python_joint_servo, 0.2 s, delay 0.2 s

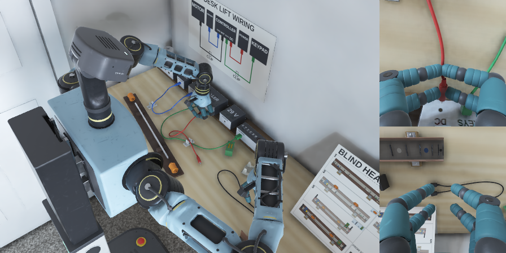R joints 120 86 -116 130 94 -92 -46, 356 -319 194, 0 0 -100, 0 100 0, 23, tips 19 -20 131, 19 20 131, -19 20 131, -19 -20 131. L joints 88 29 -116 66 -77 69 130, 544 205 24, -10 0 -100, -9 100 1, 0, tips 19 4 108, 19 -6 108, -19 -10 106, -19 11 107. Torso joints 665. Base. Camera -169 -679 1142, 42 55 -72, 80 -60 0
right.servo_j([2.098, 1.508, -2.028, 2.276, 1.640, -1.598, -0.810])
right.gripper.move(0.023)
right.move_thumb(0.019, -0.020, 0.131)
right.move_index(0.019, 0.020, 0.131)
right.move_middle(-0.019, 0.020, 0.131)
right.move_ring(-0.019, -0.020, 0.131)
left.servo_j([1.531, 0.499, -2.022, 1.152, -1.340, 1.202, 2.260])
left.gripper.move(0.000)
left.move_thumb(0.019, 0.004, 0.108)
left.move_index(0.019, -0.006, 0.108)
left.move_middle(-0.019, -0.010, 0.106)
left.move_ring(-0.019, 0.011, 0.107)
torso.move(0.665)
base.move(0.000, 0.000, 0.000)

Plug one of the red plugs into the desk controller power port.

right.move_thumb(0.019, -0.019, 0.131)
right.move_index(0.019, 0.020, 0.132)
right.move_ring(-0.019, -0.021, 0.131)
left.servo_j([1.516, 0.474, -2.014, 1.094, -1.339, 1.193, 2.233])
left.move_thumb(0.019, -0.006, 0.099)
left.move_index(0.019, 0.009, 0.094)
left.move_middle(-0.019, 0.003, 0.096)
left.move_ring(-0.019, -0.004, 0.096)
